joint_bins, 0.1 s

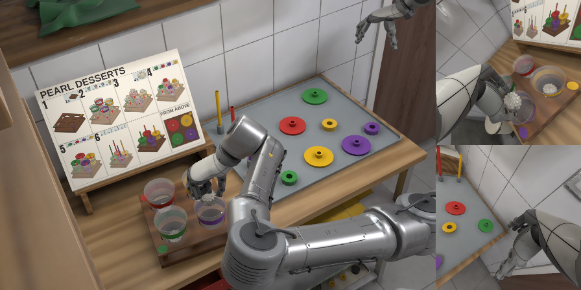R joints 74 68 -41 86 -97 80 -167, 674 -272 247, 0 0 -100, 94 34 0, 104, tips 9 -10 133, 25 112 135, 6 113 135, -11 113 131. L joints 85 100 -82 131 68 -94 115, 525 496 166, 1 0 -100, -42 -91 0, 27, tips 13 -19 134, 16 -77 135, 7 -48 74, -10 -44 65. Torso joints 576. Base. Camera -228 864 1112, 64 -36 -68, -55 -83 -8

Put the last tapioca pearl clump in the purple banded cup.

128 128 128 128 128 128 128 255 128 128 128 128 128 128 128 128 128 128 128 128 126 127 127 128 126 129 130 31 128 128 128 128 128 128 128 128 128 128 128 128 128 128 128 128
